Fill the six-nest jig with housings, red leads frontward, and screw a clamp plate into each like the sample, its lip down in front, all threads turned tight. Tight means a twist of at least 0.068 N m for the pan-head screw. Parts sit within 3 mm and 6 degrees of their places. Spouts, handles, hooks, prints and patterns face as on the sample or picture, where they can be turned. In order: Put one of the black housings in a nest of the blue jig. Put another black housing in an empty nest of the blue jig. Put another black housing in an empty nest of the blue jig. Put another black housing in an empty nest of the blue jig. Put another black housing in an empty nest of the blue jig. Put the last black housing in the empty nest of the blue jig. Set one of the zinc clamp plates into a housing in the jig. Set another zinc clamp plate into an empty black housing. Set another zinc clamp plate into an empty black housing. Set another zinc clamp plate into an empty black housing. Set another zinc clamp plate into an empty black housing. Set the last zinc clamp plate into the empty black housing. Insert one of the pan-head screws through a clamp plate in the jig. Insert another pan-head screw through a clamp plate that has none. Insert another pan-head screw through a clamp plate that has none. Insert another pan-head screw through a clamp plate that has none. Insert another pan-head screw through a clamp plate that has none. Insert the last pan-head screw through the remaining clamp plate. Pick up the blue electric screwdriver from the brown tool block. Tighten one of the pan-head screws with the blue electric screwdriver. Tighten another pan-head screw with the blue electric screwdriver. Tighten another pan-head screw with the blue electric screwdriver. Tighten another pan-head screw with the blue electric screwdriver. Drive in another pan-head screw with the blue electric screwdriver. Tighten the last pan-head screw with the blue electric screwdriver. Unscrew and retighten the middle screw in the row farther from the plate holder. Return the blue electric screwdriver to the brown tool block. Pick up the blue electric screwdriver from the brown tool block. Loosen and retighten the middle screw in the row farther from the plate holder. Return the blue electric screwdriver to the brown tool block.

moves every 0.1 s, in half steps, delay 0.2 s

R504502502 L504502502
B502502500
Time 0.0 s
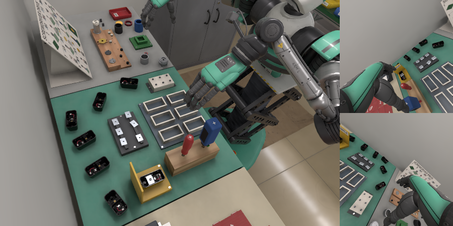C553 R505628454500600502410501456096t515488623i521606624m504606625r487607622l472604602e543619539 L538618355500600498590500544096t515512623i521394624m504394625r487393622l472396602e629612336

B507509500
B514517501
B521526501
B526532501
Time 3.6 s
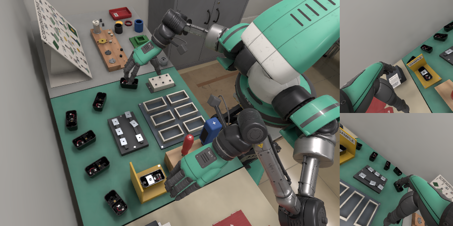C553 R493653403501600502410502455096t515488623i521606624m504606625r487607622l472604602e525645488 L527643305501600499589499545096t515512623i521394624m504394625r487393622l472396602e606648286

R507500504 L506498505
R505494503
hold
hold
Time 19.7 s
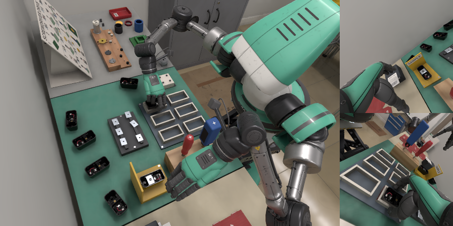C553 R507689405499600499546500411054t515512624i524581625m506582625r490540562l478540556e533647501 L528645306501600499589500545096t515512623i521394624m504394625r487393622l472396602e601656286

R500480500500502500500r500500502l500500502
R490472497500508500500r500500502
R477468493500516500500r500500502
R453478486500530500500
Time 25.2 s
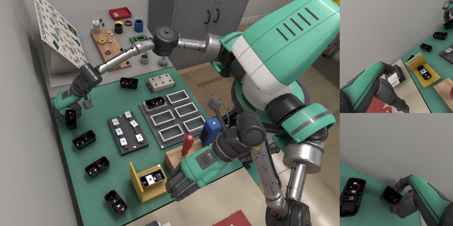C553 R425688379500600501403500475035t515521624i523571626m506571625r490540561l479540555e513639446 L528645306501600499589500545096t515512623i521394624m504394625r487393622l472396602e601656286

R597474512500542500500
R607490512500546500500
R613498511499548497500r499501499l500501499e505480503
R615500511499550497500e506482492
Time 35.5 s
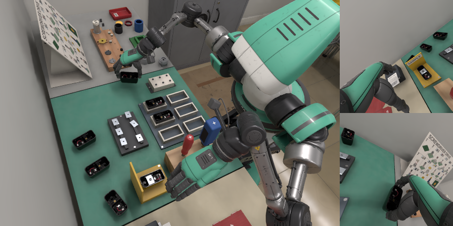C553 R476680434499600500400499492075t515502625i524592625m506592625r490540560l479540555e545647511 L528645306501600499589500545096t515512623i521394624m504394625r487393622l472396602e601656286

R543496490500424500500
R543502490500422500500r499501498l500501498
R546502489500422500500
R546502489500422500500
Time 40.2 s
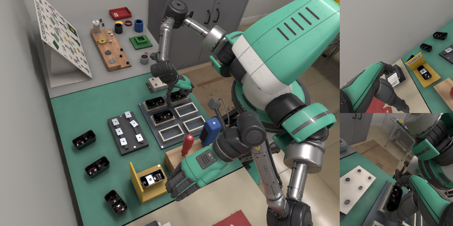C553 R530689418502600499589499546079t514500624i524593626m506593625r490543556l478542551e524633485 L528645306501600499589500545096t515512623i521394624m504394625r487393622l472396602e601656286

Rt500495500i500506500r500499502l500500503
Rt501496500r500498506l500499503
Rr500499504l501497504
R502498501r500499507l501498505
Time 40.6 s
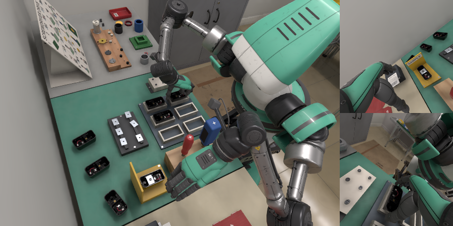C553 R530689418502600499589499546089t514495624i524599626m506599625r490542557l478541552e524633485 L528645306501600499589500545096t515512623i521394624m504394625r487393622l472396602e601656286

R504490502r500499505l500500503
R502480501r500499504l500501503e494490484
R494472495500508500500l500500502e495482482
R480470486500520500500r500500501
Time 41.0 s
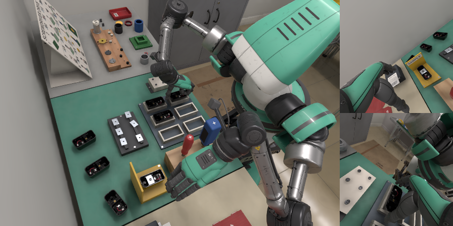C553 R530688418502600499589499546092t515493624i524600626m506600625r490541564l478539558e524633486 L528645306501600499589500545096t515512623i521394624m504394625r487393622l472396602e601656286

R463480475500536500500
R448492466500552500500
R434500457500564500500
R428500452499570502500e485498471
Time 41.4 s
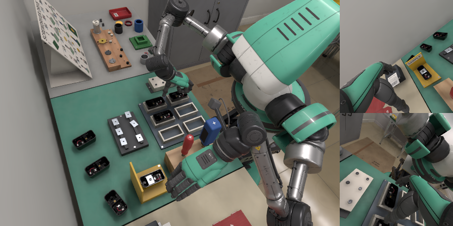C553 R526682414501600499595499532092t515493624i524600626m506600625r490540566l478539559e524630484 L528645306500600499589500545096t515512623i521394624m504394625r487393622l472396602e601656286

R425500448499574502500e484498468
R423498449499576502500e484500468
R423500449497576501500e484502468
R423500449497576501500e485498466
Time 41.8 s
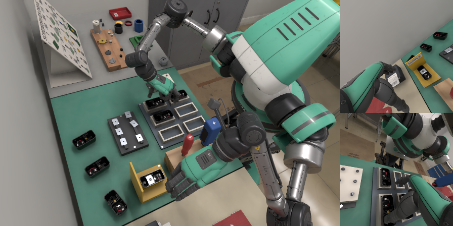C553 R510682404501600499598499482092t515493624i524600626m506600625r490540566l478539559e522630481 L528645306500600499589500545096t515512623i521394624m504394625r487393622l472396602e601656286

R425500448499576502500
R425498448499576502500
R423500447499576502500
R423500447498576504500
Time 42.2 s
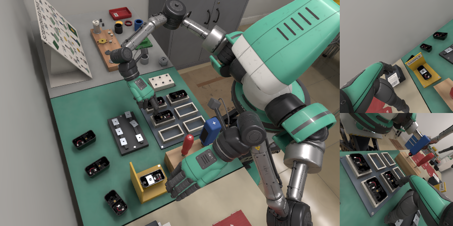C553 R493682393500600499574499433092t515493624i524600626m506600625r490540566l478539559e521629477 L528645306500600499589500545096t515512623i521394624m504394625r487393622l472396602e601656286

R425500448498576504500
R424498450499576502500
R423498447499576502500
R423498447499576502500
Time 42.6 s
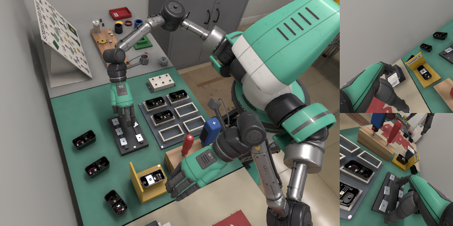C553 R476681381499600499527499404092t515493624i524600626m506600625r490540566l478539559e519628472 L528645306501600499589500545096t515512623i521394624m504394625r487393622l472396602e601656286

R425498448499576502500
R427498449501576503500
R430498448501572503500e490506397
R434498452501568503500e486524395
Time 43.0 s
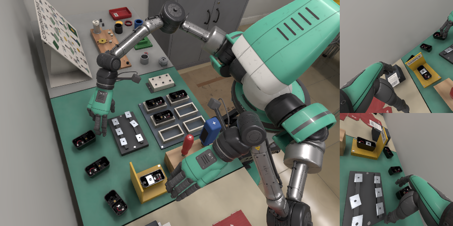C553 R459681370500600500472500404092t515493624i524600626m506600625r490540566l478539559e518624461 L528645306501600499589500545096t515512623i521394624m504394625r487393622l472396602e601656286

R448506461499556502500e493532401
R463508471498542504500e497532419
R483514485501524503500e496536440
R497520496501510503500e492538465
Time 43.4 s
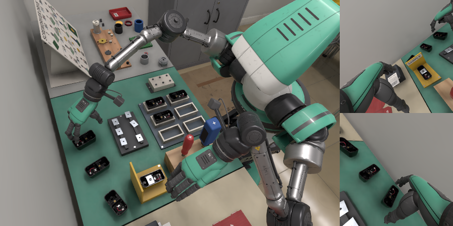C553 R445681360501600501430501428092t515493624i524600626m506600625r490540566l478539559e517623444 L528645306501600499589500545096t515512623i521394624m504394625r487393622l472396602e601656286

R504514502
R505506504
hold
R505502503
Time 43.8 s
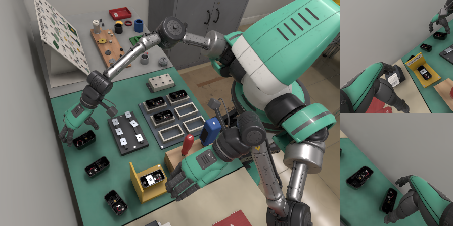C553 R442684357499600501422500437092t515493624i524600626m506600625r490540566l478539559e517626440 L528645306500600499589500545096t515512623i521394624m504394625r487393622l472396602e601656286

hold
hold
R505506503
R504516502500498500500
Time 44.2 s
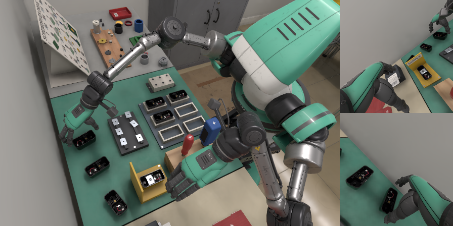C553 R442684357499600501423500437092t515493624i524600626m506600625r490540566l478539559e517626440 L528645306501600499589500545096t515512623i521394624m504394625r487393622l472396602e601656286

R502528501500496500500
R502532501500496500500
R504528502
R506518501
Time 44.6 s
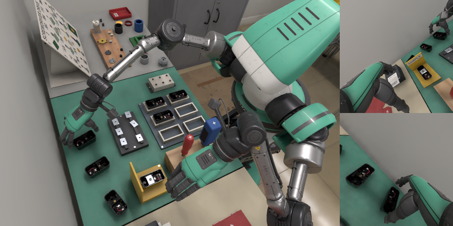C553 R441688357500600501424500435092t515493624i524600626m506600625r490540566l478539559e516628439 L528645306501600499589500545096t515512623i521394624m504394625r487393622l472396602e601656286

R507508504
R507504504
hold
hold
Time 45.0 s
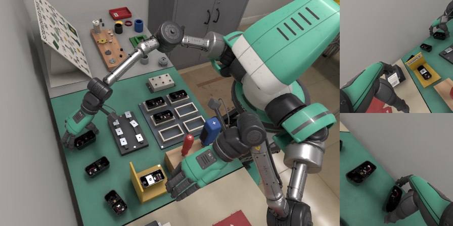C553 R441692357500600501424500435092t515493624i524600626m506600625r490540566l478539559e516630439 L528645306500600499589500545096t515512623i521394624m504394625r487393622l472396602e601656286

Rt500505500i499496500m500495500
hold
Rt500505500m500495500
Rt499500500i500497500m500495500
Rt500499500i500497500m500495500
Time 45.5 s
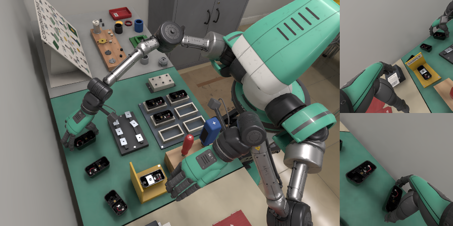C553 R441692357500600501424500435085t515497624i524597626m506597625r490540566l478539559e516630439 L528645306501600499589500545096t515512623i521394624m504394625r487393622l472396602e601656286

Ri500497500m500495500
Ri500497500m500495500
Ri500497500m500499500
Ri500497500m500501500
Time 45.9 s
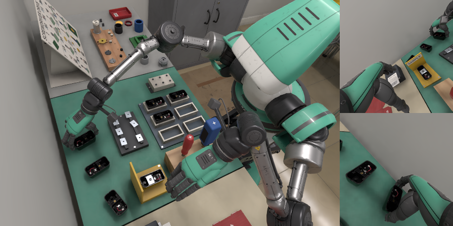C553 R441692357500600501424500435081t515497624i523594626m506592625r490540566l478539559e516630439 L528645306501600499589500545096t515512623i521394624m504394625r487393622l472396602e601656286

Ri500497500
Ri500497500
Ri500501500
Rt500508501i500499500m500497500r500500499
Rt500515501i500496500m500493499r500500497l501500497
Rt500520501i500492500m500491499
Rt500517501i500491500m500491499r500500497
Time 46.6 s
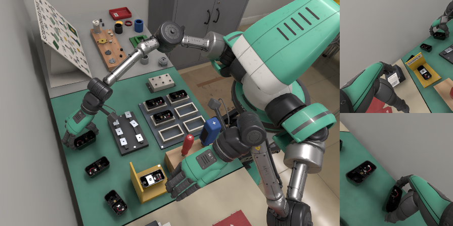C553 R441692357500600501424500435079t515497624i523591626m506591625r490540566l478539559e516630439 L528645306501600499589500545096t515512623i521394624m504394625r487393622l472396602e601656286

R505494503t500517501i499490500m500489499r500500497l501501498
R505484503l501501498
R509464504500498500500r500500497l501501498
R514444507500494500500m500490499r500500497l500500498
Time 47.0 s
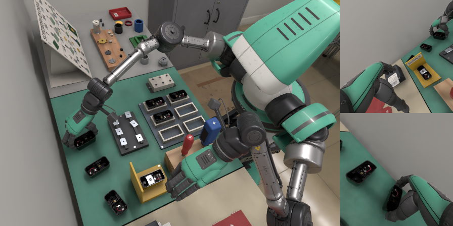C553 R441692357500600501424500435075t515500625i524590625m506590625r490540562l479539556e516630439 L528645306501600499589500545096t515512623i521394624m504394625r487393622l472396602e601656286

R531432515499478502500e503486508
R555434525499456502500i500491500r500501497l500500498
R576450535500440500500
R587476540500430500500
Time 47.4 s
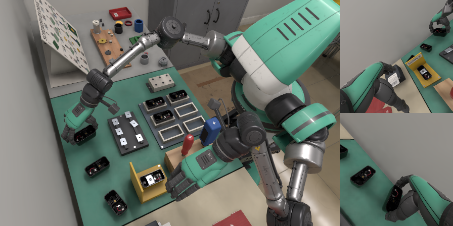C553 R444681358499600501429500430075t515499625i523590625m506590625r490540559l479540554e517626443 L528645306501600499589500545096t515512623i521394624m504394625r487393622l472396602e601656286

R591494542500424500500t501518500r499501499l500501499
R593500541501424498500e494536539
R593502541501424498500e496530527
R593502541501422498500t501518501r500501499l500501499e497526516
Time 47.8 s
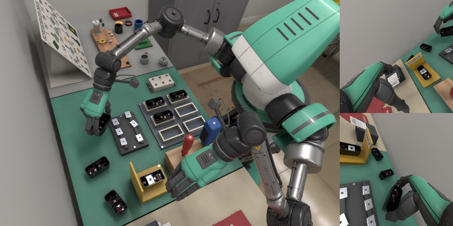C553 R460674365498600500471499404075t515499625i524589625m507590625r490541557l479540552e516627460 L528645306500600499589500545096t515512623i521394624m504394625r487393622l472396602e601656286

R593504541501422498500
R593500541501424498500
R593502541501424498500
R594502539501422498500e494514490
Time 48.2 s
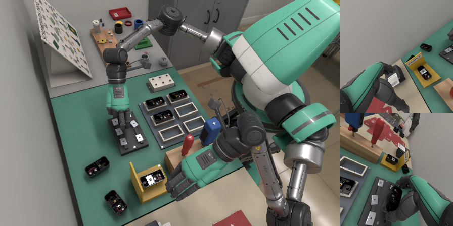C553 R479674374498600499526500403075t515499624i524589625m507589625r490542556l478542551e517632469 L528645306500600499589500545096t515512623i521394624m504394625r487393622l472396602e601656286

R594504539501422498500e494508486
R594502539504424497500e493510483
R593500541504424497500e492510480
R593502541503424499500e492508480
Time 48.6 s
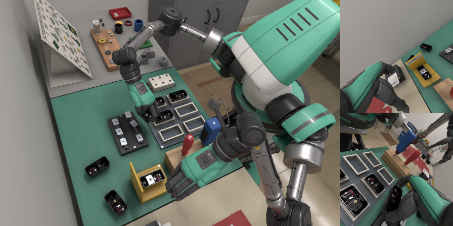C553 R498674382498600498574500432075t515499624i524589625m507589625r490542556l478542551e517634472 L528645306501600499589500545096t515512623i521394624m504394625r487393622l472396602e601656286

R593502541501424498500e493502479
R594504539503422499500e492502476
R593502538503424499500e492502476
R586502538503430499500e492500471
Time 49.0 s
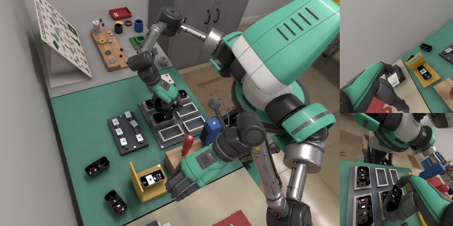C553 R518674391499600498598501481075t515499624i524589625m507589625r490542556l478542551e517635472 L528645306501600499589500545096t515512623i521394624m504394625r487393622l472396602e601656286

R575510532503440499500
R559524524501452498500
R539532517502468496500t502518501i499491500m499491499r500501500
R519530507
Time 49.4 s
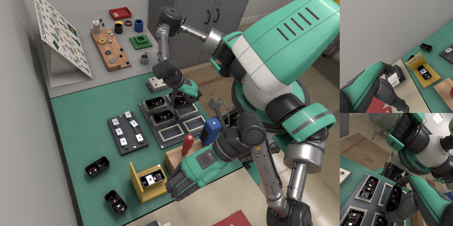C553 R535675398499600499595501532075t515499624i524589625m507589625r490542556l478542551e517634470 L528645306500600499589500545096t515512623i521394624m504394625r487393622l472396602e601656286

R508522502
R504510502500500500500
R504504502
hold
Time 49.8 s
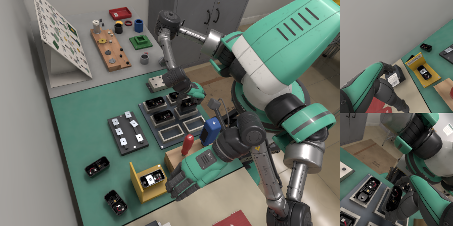C553 R540680400501600500589499545075t516499625i523589625m506589625r490543556l478542551e516637469 L528645306501600499589500545096t515512623i521394624m504394625r487393622l472396602e601656286

hold
hold
R502510501498498499500t499517500
R499520502496496498500
R499528502e496510494
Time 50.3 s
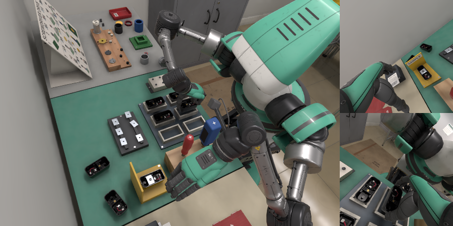C553 R540681400501600500589500545075t517499625i523589625m506589625r490543556l478542551e516637469 L528645306501600499589500545096t515512623i521394624m504394625r487393622l472396602e601656286

R501532503
R502526501499500502500
R502518501
hold
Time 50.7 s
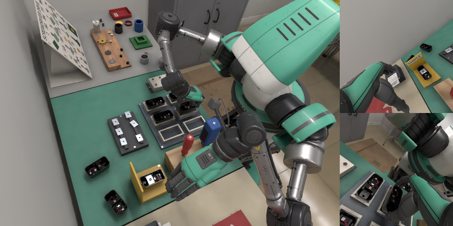C553 R540686400502600498589499546075t515499624i523589625m506589625r490543556l478542551e516638469 L528645306501600499589500545096t515512623i521394624m504394625r487393622l472396602e601656286

R504504502
hold
hold
Rt500513501i500493500m500493499
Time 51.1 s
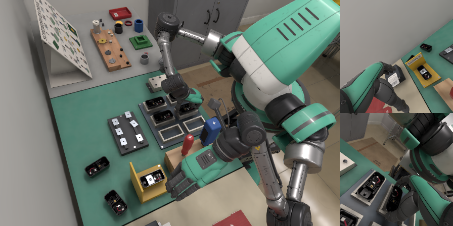C553 R540689400501600498589500546075t515499624i523589625m506589625r490543556l478542551e516639469 L528645306501600499589500545096t515512623i521394624m504394625r487393622l472396602e601656286

Rt500504501i500498500m500498500
Rt500499500i500501500m500501500
Rt500499500i500502500
Rt500499500i500502500m500502500
Rt500498500i500502500m500503500
Rt500495500i500507500m500508500r500499501l500499501
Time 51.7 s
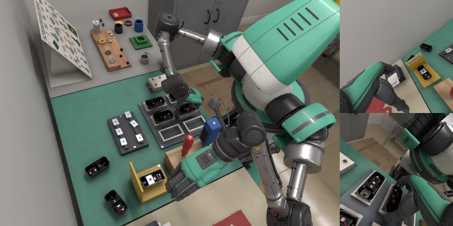C553 R540689400501600498589500546079t515497624i523591625m506590625r490543556l478542551e516639469 L528645306501600499589500545096t515512623i521394624m504394625r487393622l472396602e601656286

Rt500494500i500509500m500509500r500500503
Rt500497500r500499504l501498505
Rt500501500r500498507l500499503
R502500501l501499506
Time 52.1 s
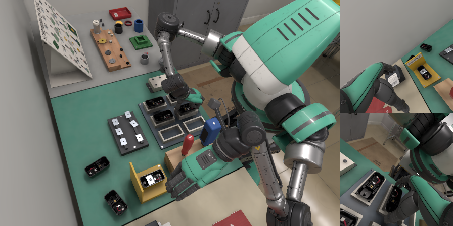C553 R540689400501600498589500546091t515492624i524598625m506598625r490542557l478541552e516639469 L528645306501600499589500545096t515512623i521394624m504394625r487393622l472396602e601656286

R502490501r500499504
R500480500500502500500r500500502l501499504
R492472494500510500500r500500502
R483470485500520500500
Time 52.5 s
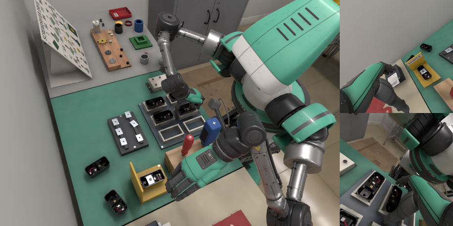C553 R540688400501600498589500546093t515493624i524601625m506600625r490540564l479540557e516639469 L528645306501600499589500545096t515512623i521394624m504394625r487393622l472396602e601656286

R468480471500536500500
R454492458500552500500e496498485
R442498450500564500500e496498485
R434498443500572500500e495500482
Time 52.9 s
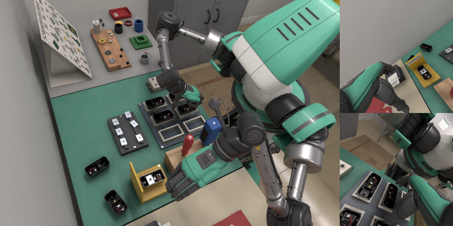C553 R535682397501600498595500532093t515493624i524601625m506600625r490540566l479539559e516638469 L528645306500600499589500545096t515512623i521394624m504394625r487393622l472396602e601656286

R431500442499576502500e494506481
R429500441499576502500e494502479
R430500439499576502500e494498475
R430496439499576502500e494500475
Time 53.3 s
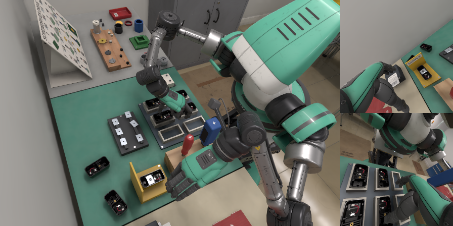C553 R521682385500600499598500482093t515493624i524601625m506600625r490540566l479539559e516637468 L528645306500600499589500545096t515512623i521394624m504394625r487393622l472396602e601656286

R431498440499576502500e493502472
R430500439497576501500e495492469
R429498441497576501500
R431498442499576502500
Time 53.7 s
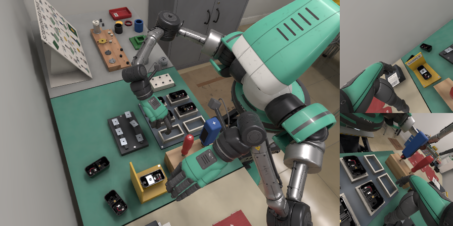C553 R506681371500600500574500432093t515493624i523601625m506600625r490540566l479539559e515636465 L528645306501600499589500545096t515512623i521394624m504394625r487393622l472396602e601656286

R431500440499576502500
R430500439499576502500e498480441
R430498439499576502500e502472432
R431496440499576502500e505474422
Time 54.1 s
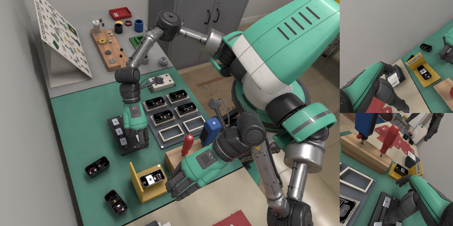C553 R490681358500600500526500404093t515493624i523601625m506600625r490540566l479539559e515632460 L528645306500600499589500545096t515512623i521394624m504394625r487393622l472396602e602656286

R432498438499576502500e509478409
R431498440498576504500e515482396
R437496442498574504500e519492389
R441500447499568502500e520516381
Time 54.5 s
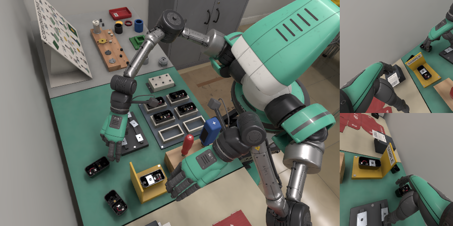C553 R475681345501600501471501404093t515493624i523601625m506600625r490540566l479539559e517624446 L528645306501600499589500545096t515512623i521394624m504394625r487393622l472396602e601656286

R452504457499556502500e517538392
R467512468501542503500e512554412
R484512483501526503500e508548442
R499518497e502542463
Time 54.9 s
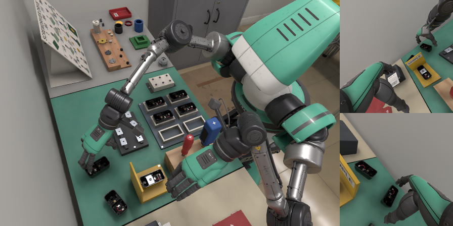C553 R461681334501600500429501429093t515493624i523601625m506600625r490540566l479539559e521623427 L528645306501600499589500545096t515512623i521394624m504394625r487393622l472396602e601657286

R505516504499502502500
R505508504
hold
hold
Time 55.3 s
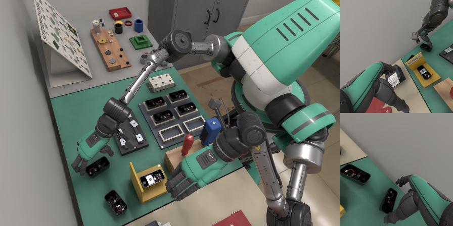C553 R458683331500600500422501438093t515493624i523601625m506600625r490540566l479539559e522627422 L528645306501600499589500545096t515512623i521394624m504394625r487393622l472396602e601656286

hold
R503508504
R503516504500498500500
R504528502500496500500
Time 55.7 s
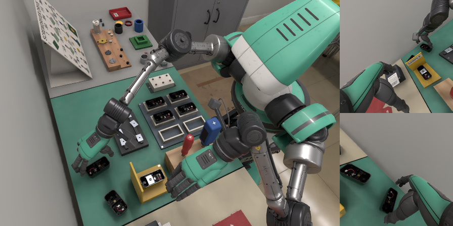C553 R458684331500600500422500438093t515493624i523601625m506600625r490540566l479539559e522627422 L528645306500600499589500545096t515512623i521394624m504394625r487393622l472396602e601656286

R504536502500496500500
R503532504
R505520504
R505508504
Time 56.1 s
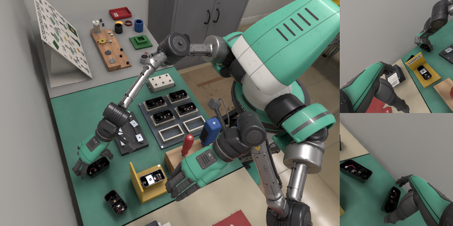C553 R458690330500600500423501436093t515493624i523601625m506600625r490540566l479539559e521630422 L528645306501600499589500545096t515512623i521394624m504394625r487393622l472396602e601656286

hold
hold
Rt500504500i500497500m500497500
Rt500507500i500494500m500494500
hold
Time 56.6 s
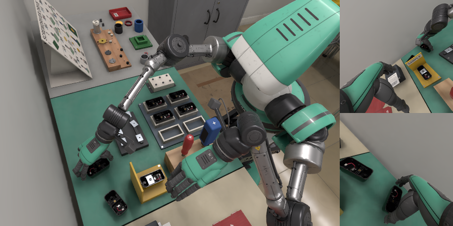C553 R458691331500600500423500436092t515493624i523601625m506600625r490540566l479539559e520631421 L528645306500600499589500545096t515512623i521394624m504394625r487393622l472396602e601656286

Ri500495500m500494500
Rt499500500i500495500m500495500
Ri500495500m500495500
Ri500495500m500495500
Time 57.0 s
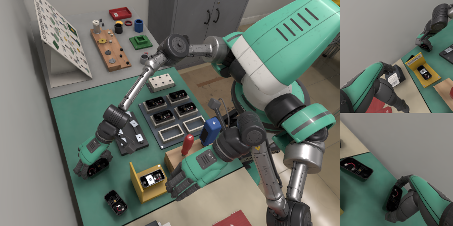C553 R458691331500600500423500436079t516499624i523594625m506593625r490540566l479539559e520631421 L528645306501600499589500545096t515512623i521394624m504394625r487393622l472396602e601656286

Rt500504500i500499500m500499500
Rt501512501i500498500m500498500r500500499l500500499
Rt501519501i500495501m500495500r500500497l500500498
Rt501521501i500491501m500491500l501500497
